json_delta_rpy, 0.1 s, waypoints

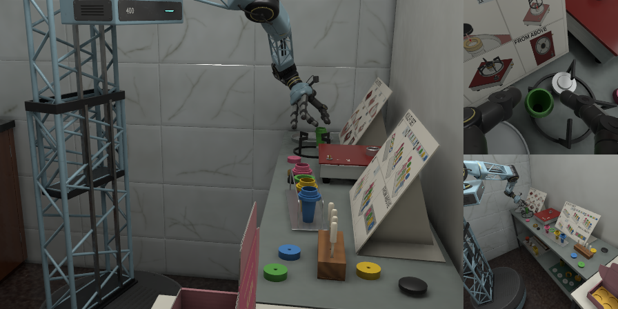R 537 652 117, 67 -25 -70, -32 -95 3, 52, tips 0 -39 176, 30 124 157, 0 37 178, -30 124 157. Camera 1110 -1269 527, -43 86 -27, 89 45 0

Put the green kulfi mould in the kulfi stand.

{"arm": {"position": {"x": -0.7, "y": 0.0, "z": -20.6}, "rotation": {"roll": 0.3, "pitch": -0.1, "yaw": -0.2}, "thumb": {"thumb_x": 0.0, "thumb_y": 0.2, "thumb_z": 0.0}, "index": {"index_x": 0.0, "index_y": 0.1, "index_z": -0.1}, "middle": {"middle_x": 0.0, "middle_y": 0.8, "middle_z": -0.1}, "ring": {"ring_x": 0.0, "ring_y": -0.4, "ring_z": 0.5}}}
